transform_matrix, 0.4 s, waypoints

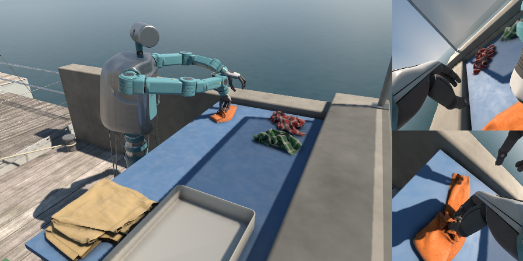R 576 94 33, -19 -23 -95, 63 72 -30, 0, tips 16 31 123, 21 45 124, 5 42 123. L 679 211 152, 36 -9 -93, -90 23 -37, 42, tips 15 -18 124, 21 -75 125, 4 -75 125. Base. Camera 529 -1573 752, -7 89 -46, 100 6 -3
right matrix: -0.754 0.629 -0.192 0.576 0.657 0.718 -0.228 0.094 -0.005 -0.298 -0.955 0.033; gripper: 0.000; thumb: 0.016 0.031 0.123; index: 0.021 0.045 0.124; middle: 0.005 0.042 0.123
left matrix: -0.243 -0.902 0.356 0.679 -0.970 0.225 -0.091 0.211 0.002 -0.367 -0.930 0.152; gripper: 0.042; thumb: 0.015 -0.018 0.124; index: 0.021 -0.075 0.125; middle: 0.004 -0.075 0.125
base: 0.000 0.000 0.000

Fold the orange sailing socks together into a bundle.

right matrix: -0.765 0.620 -0.175 0.581 0.644 0.733 -0.217 0.097 -0.006 -0.279 -0.960 0.032; thumb: 0.020 0.064 0.109; index: 0.018 0.025 0.112; middle: 0.005 0.035 0.118
left middle: 0.004 -0.076 0.125
